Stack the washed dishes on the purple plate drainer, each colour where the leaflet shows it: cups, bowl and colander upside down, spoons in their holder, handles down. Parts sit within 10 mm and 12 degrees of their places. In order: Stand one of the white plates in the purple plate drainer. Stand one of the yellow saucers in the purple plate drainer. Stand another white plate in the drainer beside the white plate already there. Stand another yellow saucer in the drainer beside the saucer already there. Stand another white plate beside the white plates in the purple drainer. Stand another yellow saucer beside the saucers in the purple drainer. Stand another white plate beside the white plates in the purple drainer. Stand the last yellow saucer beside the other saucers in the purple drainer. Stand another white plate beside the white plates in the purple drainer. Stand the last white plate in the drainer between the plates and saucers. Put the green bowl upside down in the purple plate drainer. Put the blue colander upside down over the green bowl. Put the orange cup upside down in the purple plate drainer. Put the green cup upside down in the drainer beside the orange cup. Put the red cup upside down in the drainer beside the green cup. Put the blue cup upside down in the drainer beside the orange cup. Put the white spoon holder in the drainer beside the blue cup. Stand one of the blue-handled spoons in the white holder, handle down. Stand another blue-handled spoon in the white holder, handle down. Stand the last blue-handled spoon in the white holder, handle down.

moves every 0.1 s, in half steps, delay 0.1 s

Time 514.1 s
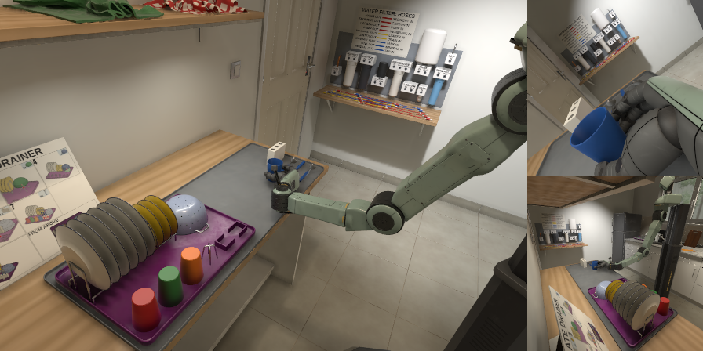C531 R529671537452528583587501550054t519517649i531593650m508588650r486549580e600634429

R500498500t501514498m500495498
R500490498i500493500m500494499r500500496
R501478496502500498500r500500497
R500466488507496495500r500500497
R496458479512490490500i499493499r500501497
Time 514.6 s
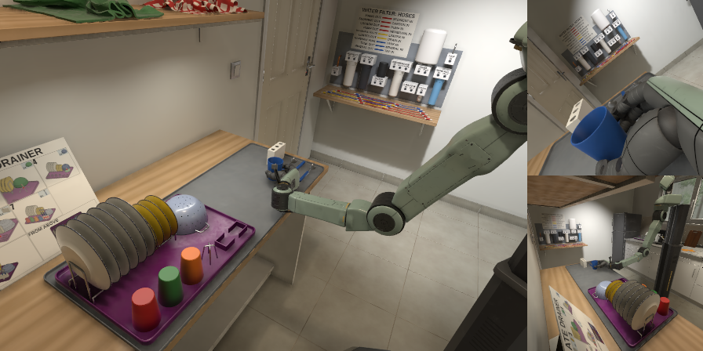C531 R529668536452528583587500550050t519521648i531591650m509588650r486549574e601635429

R485460462524480480500
R476466446535470470500r500501497
R469474432542464464500
R462478425547462461500r500501497
R459482422549462461500
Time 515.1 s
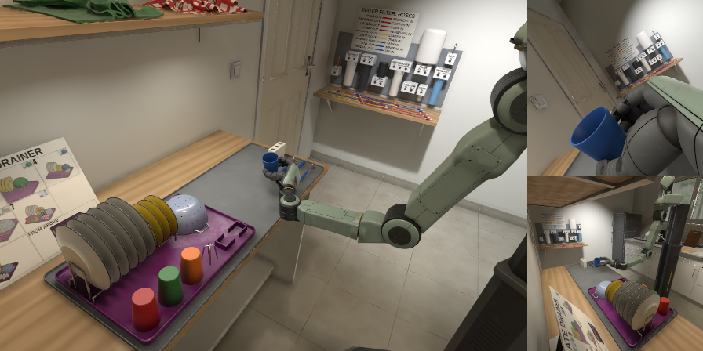C531 R524658524440520577570467563050t519520648i531591650m509588650r486550570e611639421

R459482422549464461500
R461484421547466461500r500501499
R461484421547468461500
R461486421548470463500
R461486421550472465500
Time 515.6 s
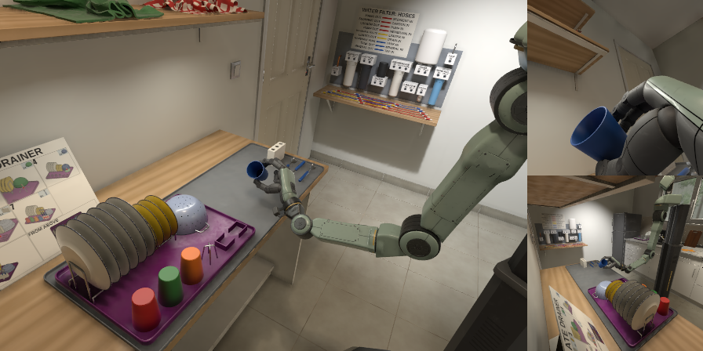C531 R512653502424516563527420553050t519520648i531591650m509588650r486551568e621642415

R461486421550474465500
R461488421551476468500
R463488421553478470500
R463490419553480470500
R465490419553480472500
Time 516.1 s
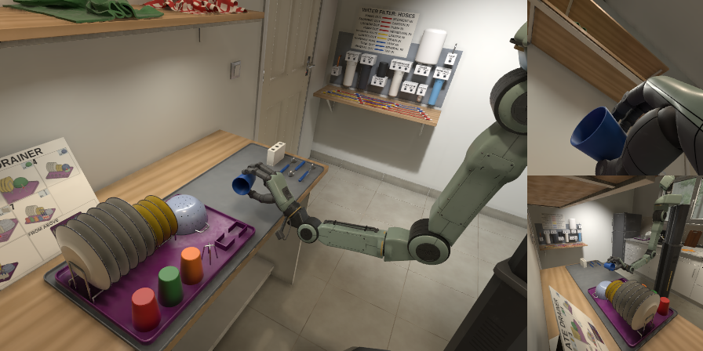C531 R500649479417515554489401510050t519520648i531591650m509588650r486551568e626643412

R465492421554482474500
R465494421556482477500
R465496421556482477500
R467498422555484479500
R469498422557484481500
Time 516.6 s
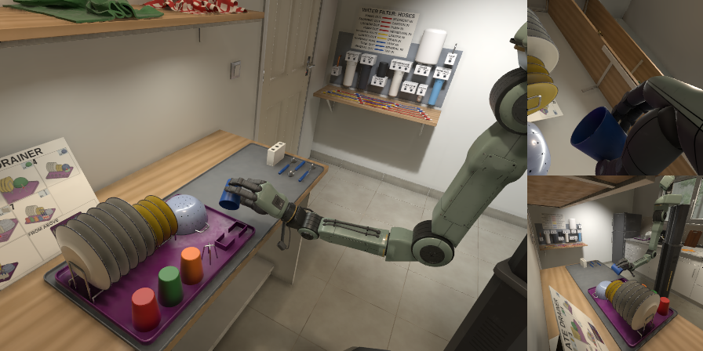C531 R491646457413510548467416457050t519520648i531591650m509588650r486551568e628643411

R469500420557484483500
R471506423556484485500
R471508423558482485500
R473512423560482486500
R475518423560482488500
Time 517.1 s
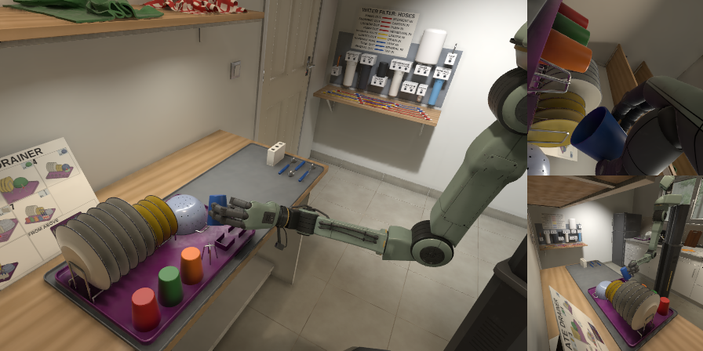C531 R482647435408500539465458416050t519520648i531591650m509588650r486551568e626643411

R479520434551484488500
R485516454537488491500
R491510474522492494500
hold
hold
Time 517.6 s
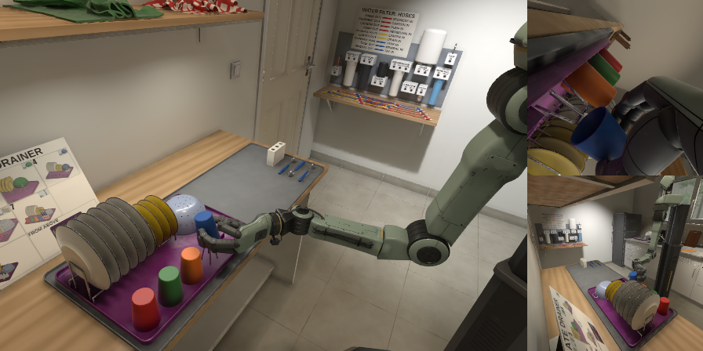C531 R477650420404494527473499404050t519520648i531591650m509588650r486551568e623643411

R500500500
R500500500500498500500
hold
hold
R500506500
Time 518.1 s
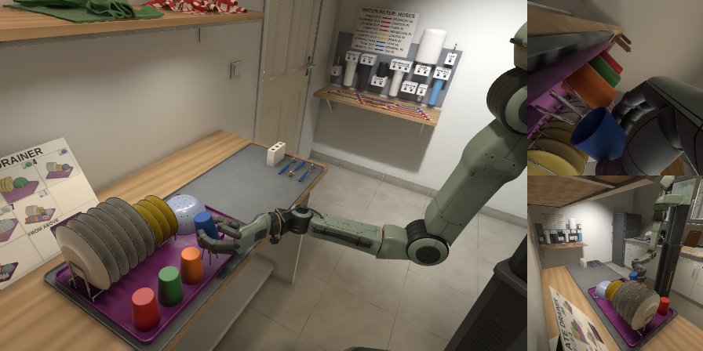C531 R477650419404495526474500403050t519520648i531591650m509588650r486551568e622643411

R500514500
R502526500
R502538500
R500544500
R500542500
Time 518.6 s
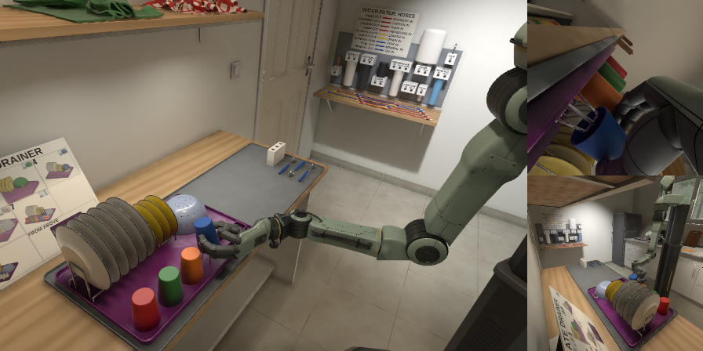C531 R477656419403495526474500403050t519520648i531591650m509588650r486551568e622643411

R500534500
R500524500
R500514500
R500508498
hold
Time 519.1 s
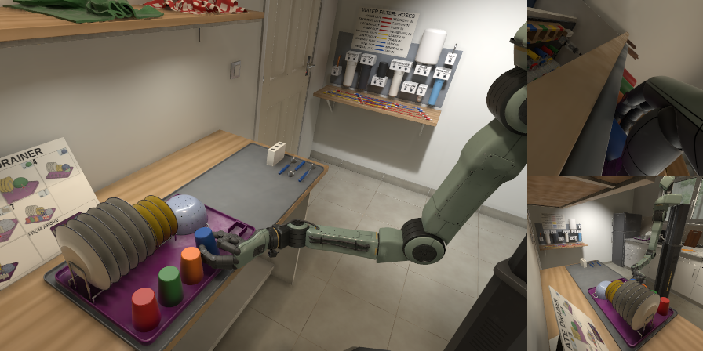C531 R477665419404494526474500403050t519520648i531591650m509588650r486551568e620642411

hold
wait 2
Rt500507499i500497499m500497499
Rt500499500i500499500m500499500
Ri500501500m500501500
hold
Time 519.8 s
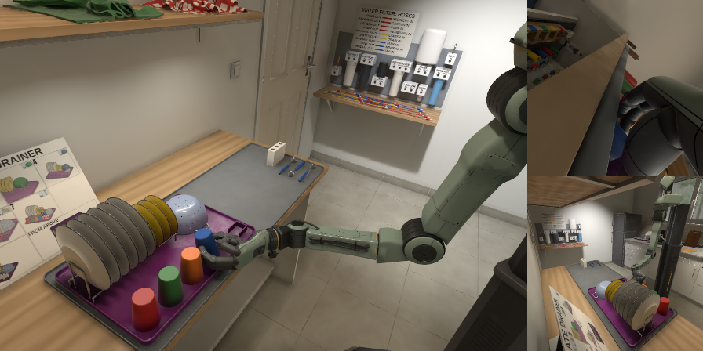C531 R477665419403495526474500403051t519519648i531591650m509588650r486551568e620642411

Rt500500499i500501500m500502500
Rt500499500i500502500m500502500
Rt500498500i500502500m500503500
Rm500503500
R504500501
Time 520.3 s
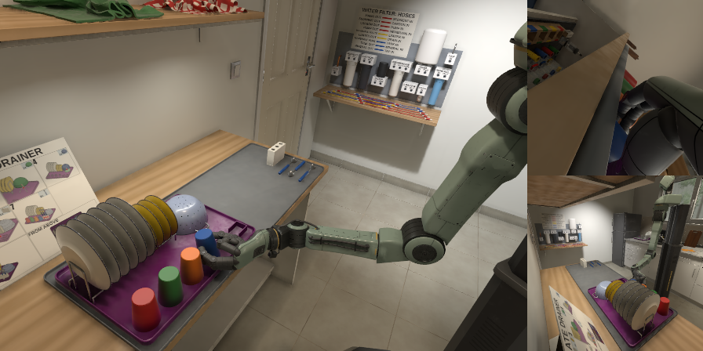C531 R477665419403495526474500403056t519517648i531593650m509591650r486551568e620642411

R508498500t500501500
R517498495
R528496493m500502500r500498504
R539492490498502500500r500499506
R546484487r500499506
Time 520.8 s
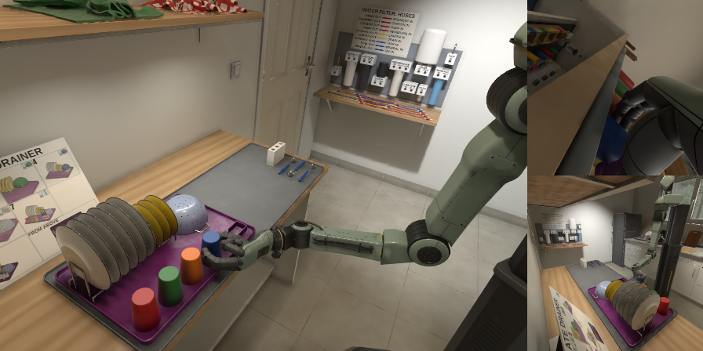C531 R481665418403495526474500403057t519518648i531594650m509593650r486551568e624643410

R544472486491506502500r500499507
R533456488479514504500r500499506
R516448491471522504500r500499505
R495446495465530501500
R482450498465534499500
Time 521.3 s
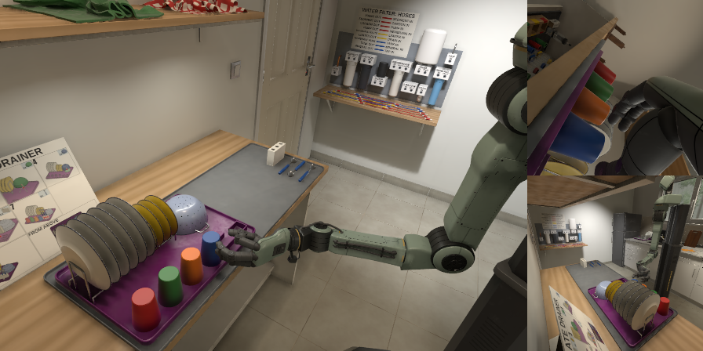C531 R490655416407498536464486408058t519518648i531594650m509595650r486549579e638644406

R479452502472536496500
R477452502477536493500
R477448503475534493500
R478448506469534494500
R480450508463534492500
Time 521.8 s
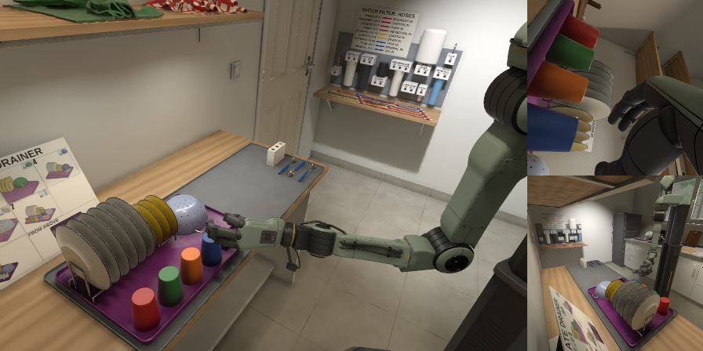C531 R485642417425516564435465432058t519518648i531594650m509595650r486549580e635644406

R480458508451530488500
R480464506442524486500
R481470504438516483500
R482472500439510479500
R482474498442506476500
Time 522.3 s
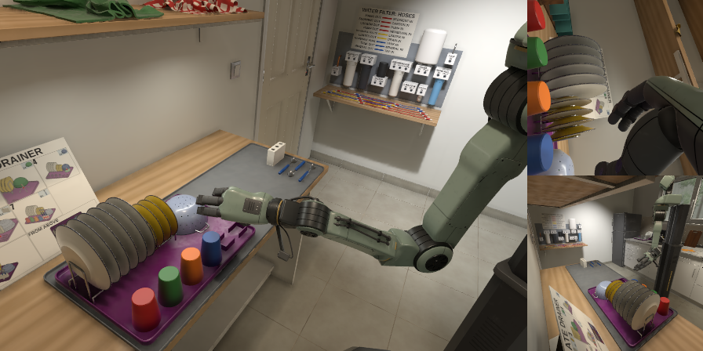C531 R481633419446557562417451473058t519518648i531594650m509595650r486549580e618642404

R481474494442500474500
R481474492444494472500
R484468491447488469500
R488464489452482466500
R494468491463484472500
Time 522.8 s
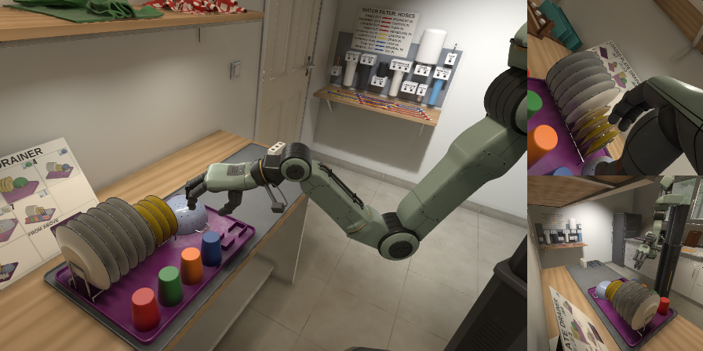C531 R477627415465592520406466495058t519518648i531594650m509595650r486549580e595635408

R497476495475488481500
R498488498488492489500
R500494500
hold
hold
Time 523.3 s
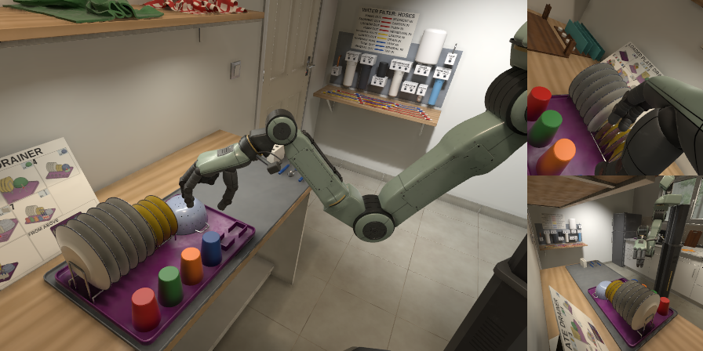C531 R476622413480598498403479490058t519518648i531594650m509595650r486549580e583628413

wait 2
B500500499
B499500496
B498500490
B497500484
B496500480
